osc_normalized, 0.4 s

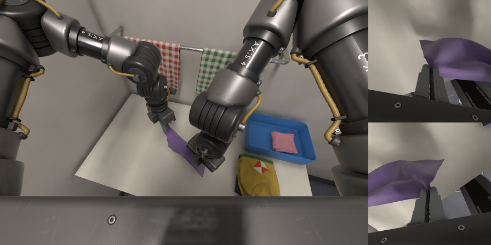R 285 -55 269, 8 8 -99, -71 -69 -11, 4. L 424 80 272, -8 -7 -99, -71 -70 11, 4. Base. Head 0 56. Camera 121 0 757, 56 0 -83, 0 -100 0

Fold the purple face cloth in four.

[0.061, -0.076, -0.129, -0.001, 0.013, -0.008, 1.00, 0.070, -0.065, -0.148, 0.000, -0.014, -0.009, 1.00, 0.000, 0.000, 0.000, 0.000, 0.000]
